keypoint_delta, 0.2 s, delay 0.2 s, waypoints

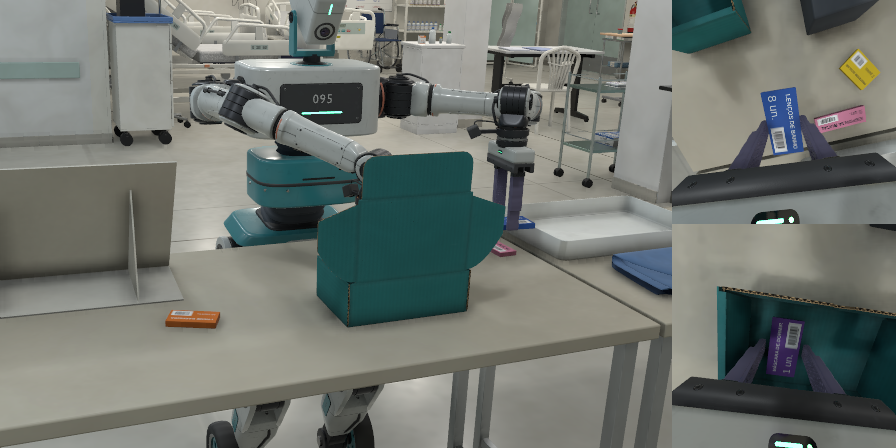R 81 589 1439, -1 100 0, 93 0 37, 68. L 382 494 1674, 1 100 -2, -25 2 97, 57. Base. Camera 607, 1 29 96, 100 -3 0

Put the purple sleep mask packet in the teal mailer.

R499478502 L489497492503500492498500509 B500500500
